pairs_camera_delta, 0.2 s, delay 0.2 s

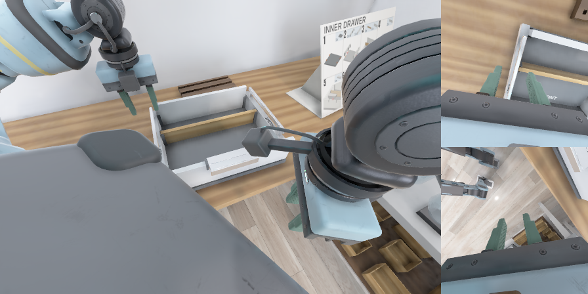R 118 101 267, 0 62 78, 15 -77 62, 32. L -204 -106 455, 0 61 79, 94 -26 20, 47. Base. Head 41 52. Camera 442, 0 -62 -78

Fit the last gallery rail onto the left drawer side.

R: position x=+0 y=+0 z=+0 | L: position x=-18 y=-22 z=-63 rotation rx=-0.3 ry=-0.2 rz=+0.0 grip=+25 | base forward=+0 left=+0 turn_left=+0.0
